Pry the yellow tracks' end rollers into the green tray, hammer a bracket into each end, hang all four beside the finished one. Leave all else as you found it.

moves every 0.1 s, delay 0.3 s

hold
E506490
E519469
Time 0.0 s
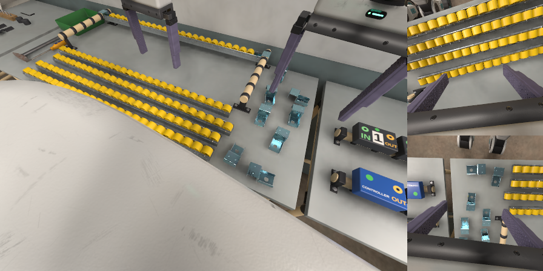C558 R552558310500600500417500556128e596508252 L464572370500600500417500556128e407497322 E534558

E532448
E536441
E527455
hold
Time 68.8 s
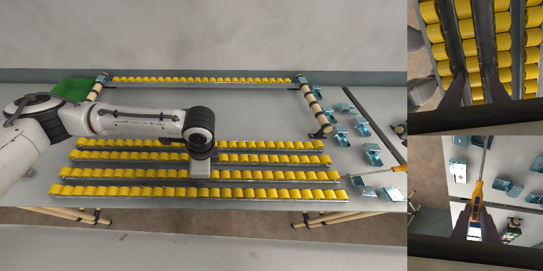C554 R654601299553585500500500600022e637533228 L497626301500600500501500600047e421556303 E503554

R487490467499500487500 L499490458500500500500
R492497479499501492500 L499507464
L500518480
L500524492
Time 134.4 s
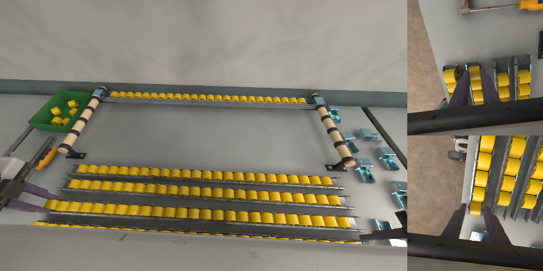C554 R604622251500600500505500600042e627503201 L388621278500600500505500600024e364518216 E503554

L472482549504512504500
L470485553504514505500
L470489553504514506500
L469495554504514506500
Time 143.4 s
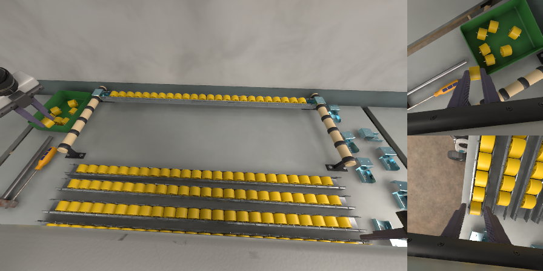C554 R604621251500600500505500600042e627503201 L357606350475595517545496589024e369542263 E503554

L486520539502505508500
L490524523502503505500
L494525511502502503500
L497523503
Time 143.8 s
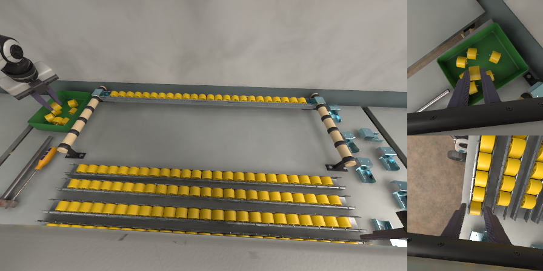C554 R604621251500600500505500600042e627503201 L350611370467592521553500585024e382547281 E503554

L499514500
L499504500
hold
hold
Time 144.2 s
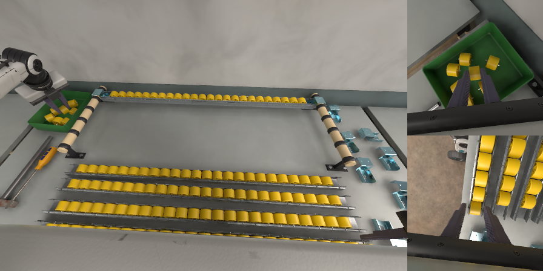C554 R604621251500600500505500600042e627503201 L349620373465591523555500584024e385550284 E503554

R500500500500500500460
R500500500500500500460
R500500500500500500460
hold
R500500500499500500475 L500500500
hold
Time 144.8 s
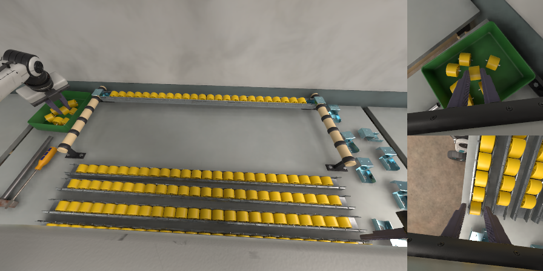C554 R604621251500600500505500600030e627503201 L349620373465591523555500584024e385550284 E503554

R500499500
R500493499501500504500
R501486499501500508500
R501481500500500510500
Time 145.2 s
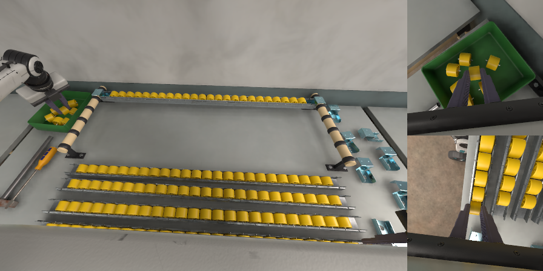C554 R604621251500600499505501600024e627503201 L348620373465591523555500584024e385550284 E503554

R501479501500500510500
R500486501501500507500
hold
hold
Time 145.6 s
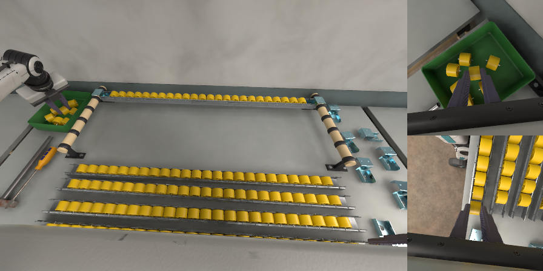C554 R604615251488599500505501600024e622497196 L349620373465591523555500584024e385550284 E503554

hold
R489490519498496502500
R477481539496492505500
R470487549495492504500
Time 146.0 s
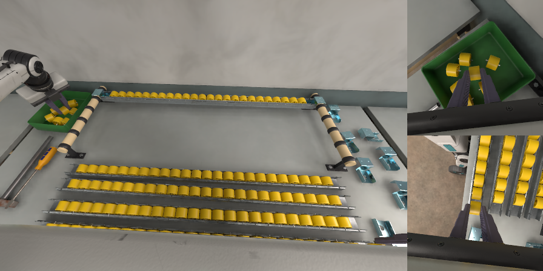C554 R604613251484599501505500600024e621497194 L348620373465591523555500584024e385550284 E503554

R467497551497493503500
R464502550499495501500
R462502548500496500500
R459501547500496499500
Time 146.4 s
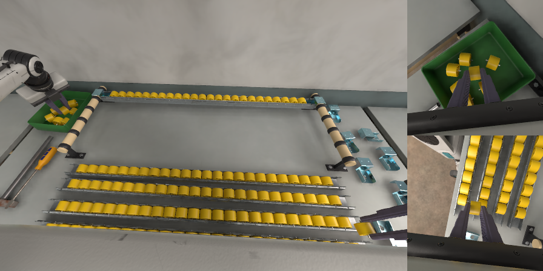C554 R595608267480598493494506600024e633513211 L349620373465591523555500584024e385550284 E503554

R457501545501496498500e489570566
R454502543501496498500e478555568
R452502540501497498500e469545566
R450502537501497497500e464535562
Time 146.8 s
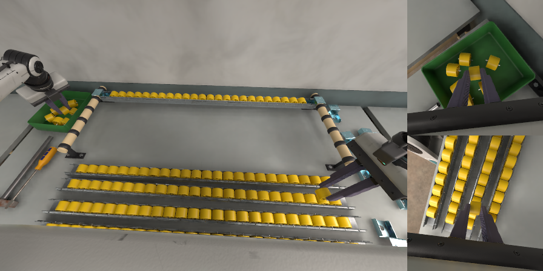C554 R578608288480598491488507599024e635544238 L348620373465591523555500584024e385550284 E503554

R449502535502497497500
R448502533503498497500
R446503530503498497500e456507548
R445503527503498497500e455498545
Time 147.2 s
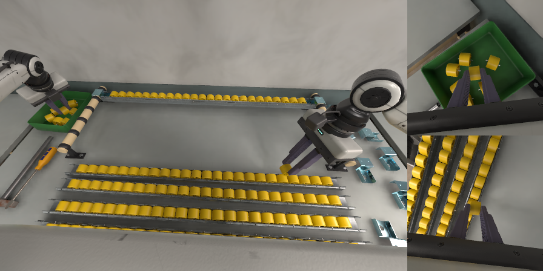C554 R557609305485598490484507598024e619560265 L348620373465591523555500584024e385550284 E503554

R444503525503498497500e452496540
R442504522503498497500
R441504520503499497500
R441504517504499496500
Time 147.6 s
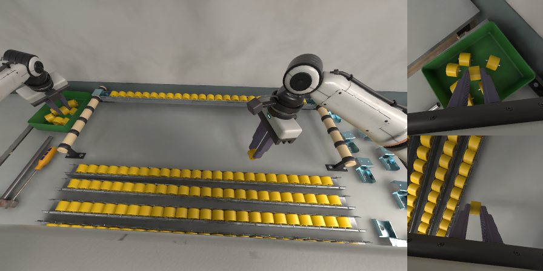C554 R534610318491599493481505598024e599561285 L349620373465591523555500584024e385550284 E503554

R444505515504499496500
R458512511504499498500
R475521506
R490524502501500501500
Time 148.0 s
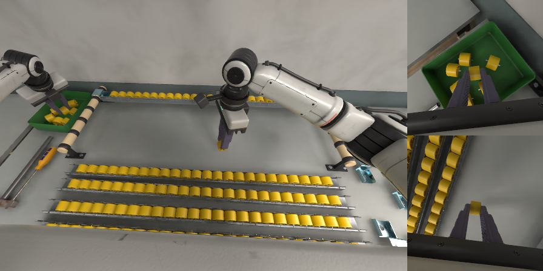C554 R509612326498600497480503598024e573560296 L349621373465591523555500584024e385550284 E503554

R497522500500500500500
R500513500
hold
hold
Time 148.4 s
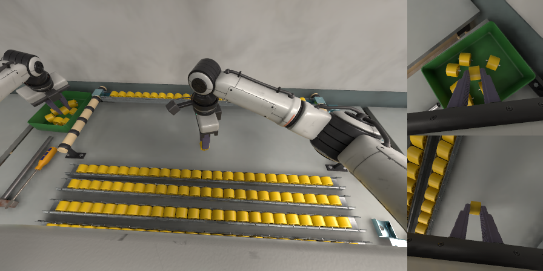C554 R499620329500600500479500598024e566563296 L348620373465591523555500584024e385550284 E503554

hold
R500502500500500500518 L500500500500500500516
hold
hold
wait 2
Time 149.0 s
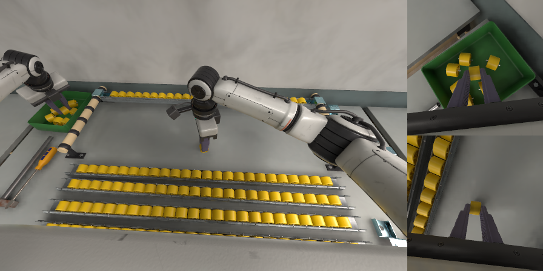C554 R499622329500600500479500598024e566563296 L349620373465591523555500584024e385551284 E503554

hold
R504491501500499500500e506493502 L501490500
R509477503501498500500e510486505 L504474499
R522473508503494500500 L516464495500498498500
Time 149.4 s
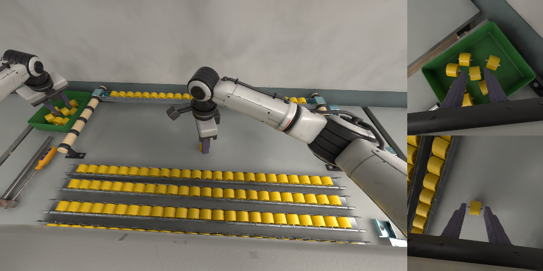C554 R499622329500600500479500598042e566563296 L349620373465591523555500584040e385550284 E503554

R540481514505489500500 L535466490500495496500
R554489519506486499500 L548474486500493495500
R558492520506485498500 L554482484500493494500
R556493520507485498500 L556490483499492494500e498497498
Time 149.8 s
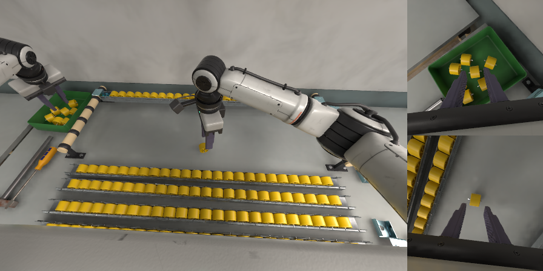C554 R506614331500600503472497596042e576558296 L354609372466591523553498585040e381546281 E503554

R556492521507486498500 L557497482499492494500
R557492521507486497500 L559502483499492494500
R557492520507485496500e537487480 L559506482499491494500
R557492520506485496500e534487479 L560508482499491493500
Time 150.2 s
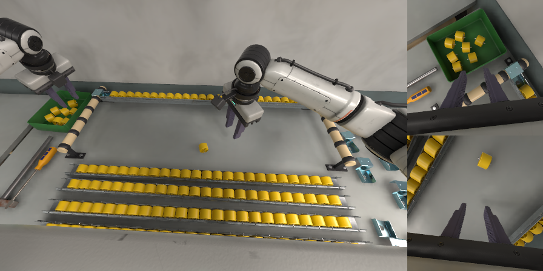C554 R531611340500599514452488587042e596555290 L377602365471593520543494590040e379546279 E503554

R557492520506486496500e531487478 L559508482499492493500
R556492520507486496500 L559508483498492494500
R556492520507485495500 L559508483498491495500
R557492520507486494500 L559508483498491495500
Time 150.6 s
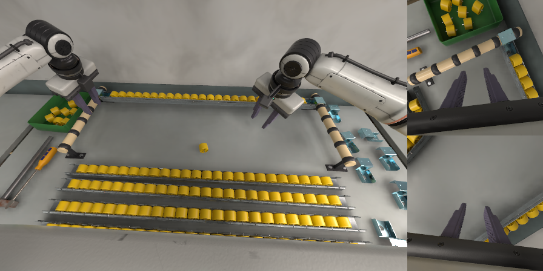C554 R556607349501597523434483573042e611550280 L402604357477596516530491595040e382550281 E503554

R557492520507486494500 L558508482498492494500
R557492520507486494500 L558507482498492494500
R557492520507486494500 L558507483499491495500e522502516
R557492520507486493500 L558507483498491495500e524499517
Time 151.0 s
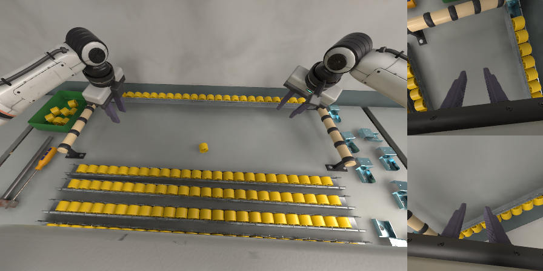C554 R580603358502594534418482555042e620546271 L428608350482598512517492598040e391555288 E503554

R557491520507487493500 L558506483498492495500e525497517
R555494520507487493500 L558507482498492495500e528502515
R553500519507488492500 L557507483498491495500e532507513
R549513517506489492500 L557508483497491495500
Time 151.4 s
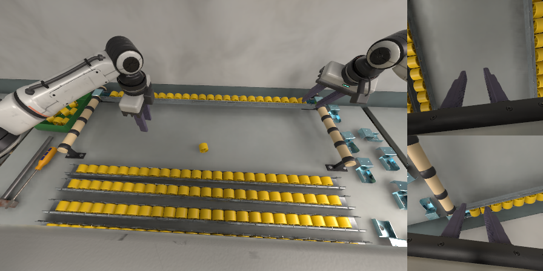C554 R605600366502590543407485535042e625544265 L453611342488599507504493600040e402556295 E503554

R543528515505490493500 L558507483497491495500
R539538514505491494500 L558507483498491495500
R537543514505491494500 L558507483498491495500
R528536510504494495500 L545505486498494496500
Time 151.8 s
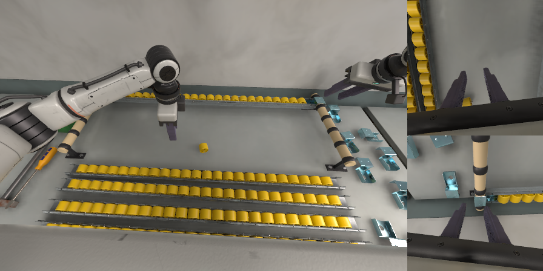C554 R628603374503586552402493517042e624546265 L478614335494600503490496599040e418560300 E503554

R513519504502497497500 L521502493499497498500
R501504501
L499500500
hold
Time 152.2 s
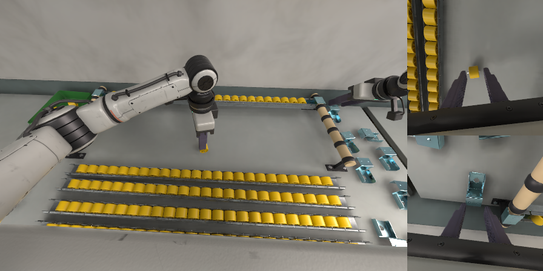C554 R641618379502582557400499506042e620552269 L499616328499600500480500598040e431563301 E503554

hold
R500500500500500500508
hold
hold
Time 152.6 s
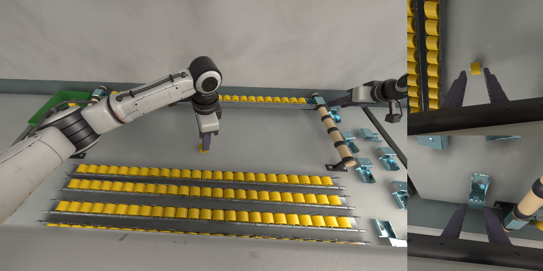C554 R641618379503582557400500505042e620552269 L499616328500600500479500598040e431563301 E503554

hold
R499501500 L499501501
R499509500500501500500 L498508501500501500500
R499517499 L498515501
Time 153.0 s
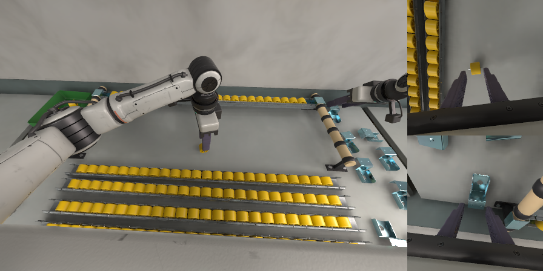C554 R642618379503582557400500505050e620552269 L499616328500600500479500598040e431563301 E503554

R499519499500501499500 L499517501500501500500
R500516500 L500515500
R500510500500500500500 L500509500
hold
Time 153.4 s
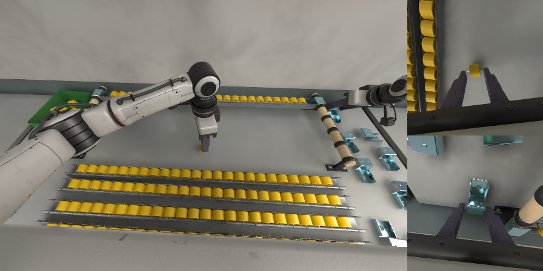C554 R641624379504582557400500507050e619555269 L499621329500600500480500598040e430565300 E503554

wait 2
R500500500500500500460 L500500500500500500460
R500500500500500500460
R500500500500500500460
hold
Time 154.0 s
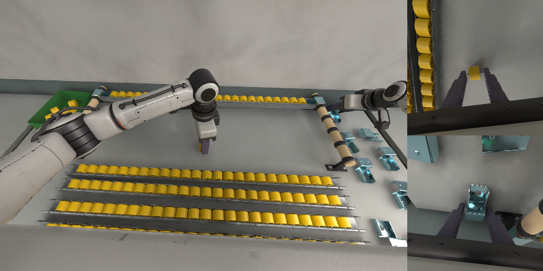C554 R641626379504582557400500507050e618556270 L499624329500600500481500598040e430566300 E503554

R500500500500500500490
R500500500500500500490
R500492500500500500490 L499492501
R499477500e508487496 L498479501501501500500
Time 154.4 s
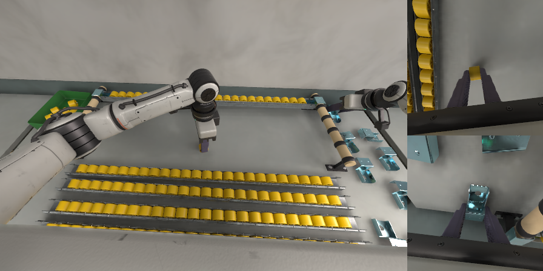C554 R641626379504582557400500507040e618556270 L499624329500600500480500598024e430566300 E503554

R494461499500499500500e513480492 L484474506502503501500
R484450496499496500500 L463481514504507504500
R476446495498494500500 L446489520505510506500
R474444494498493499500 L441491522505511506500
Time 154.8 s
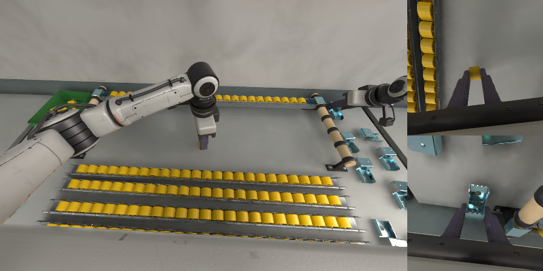C554 R640617379504582557400500506040e621551268 L496617330499600502483498598025e428563301 E503554

R473445494498493499500 L441491522505510507500e461484493
R473446494498493500500 L441490523505510507500
R467457493498492500500 L441491522505511507500
R459475490497490500500 L440491522505511508500
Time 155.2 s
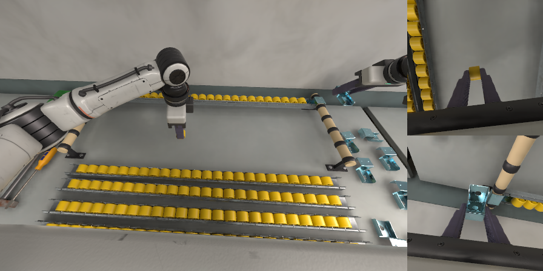C554 R630594376500583555400502497040e626543264 L472612339492599510498490599024e411557299 E503554

R451494489497487500500 L441491522505511508500
R444509488497485500500e500501499 L441490523504510508500
R440517486497485500500 L441490523504510509500
R440517486498485500500 L441491522504510509500
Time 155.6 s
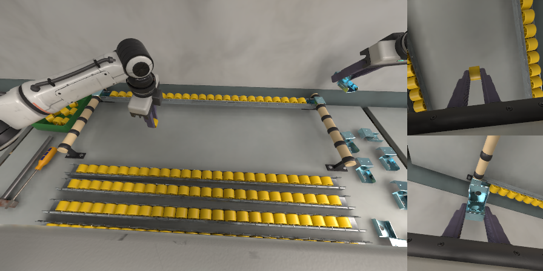C554 R612582372492585552402502482040e626539264 L446608349483597519516483597024e396551293 E503554

R440518486498484500500 L441491522504510509500
R440518486498484501500 L441490522504510509500
R440518485498484501500 L441490522504510509500
R440517485499484501500e491507512 L441492522504510509500e484489484
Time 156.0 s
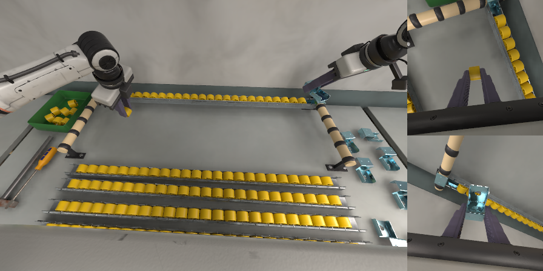C554 R586589366482587546408502460040e625542266 L420604358475593528533481593024e385546286 E503554

R440517485499484501500e489507513 L441494522503510510500
R440516486500484502500e487508515 L441495522503510510500
R441518486500485502500e484512516 L441498522503510510500
R441517486501485502500e482513517 L441502522503509510500
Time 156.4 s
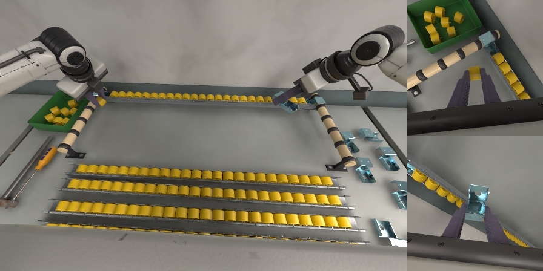C554 R560597360471588539420500439040e620546271 L394601368467587536549483586024e378542279 E503554

R440517485501484502500 L441505522503509511500
R440516485501484502500 L442509522502509511500
R441516485501485502500 L443513522502508511500
R441517485502485503500 L445518521502508511500
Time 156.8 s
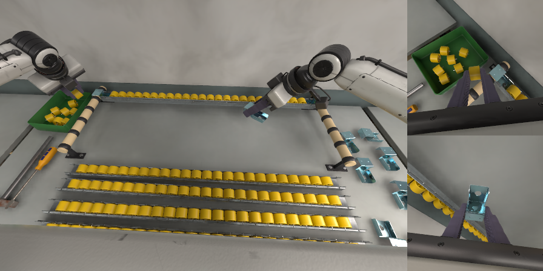C554 R534604353460586531437499422040e613551278 L368601377460580544563489577024e376542275 E503554

R441517486502485503500 L453522518502507509500
R441517486502485503500e469513515 L466526514502505507500
R450519488503488503500e473512511 L481529509501503504500
R468524492502492502500 L493529504
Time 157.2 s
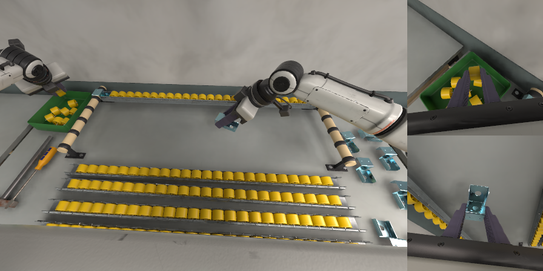C554 R508612347451584523456499410040e600558286 L344608386454573551572497569024e378546278 E503554

R485526495501496502500 L500522501
R495523499 L502510500
R500517500 L502503500500500500500
hold
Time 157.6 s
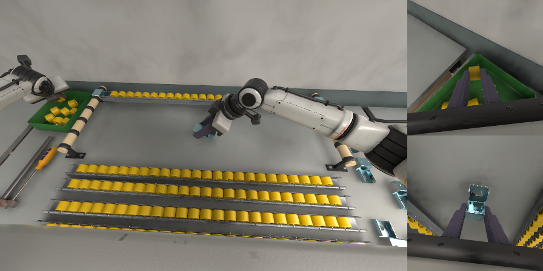C554 R493622343446582518469500405040e591564288 L339619388453571552574500567024e383551281 E503554

hold
hold
R500501500500500499511 L500500500500500500516
hold
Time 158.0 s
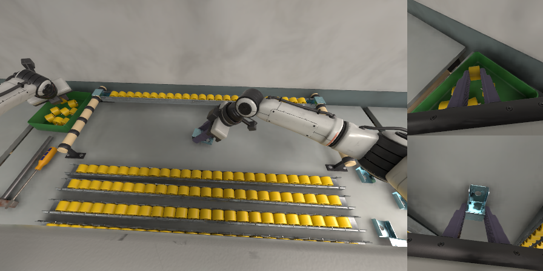C554 R492626343445582518469500405040e591566287 L339620388453571553574500567024e383551282 E503554

hold
hold
hold
R500500500
R501490500 L502490498
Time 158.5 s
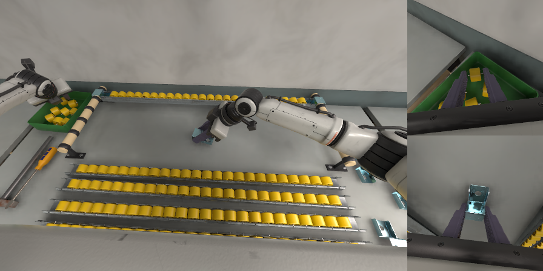C554 R492626343446582518469500405045e590566288 L339620388453571553574500567040e383551282 E503554

R503474500 L504473496499501499500
R516468500498503500500 L512468485496502498500
R538478500495508498500 L527478466491502495500
R554488501493512497500 L538487454488503493500
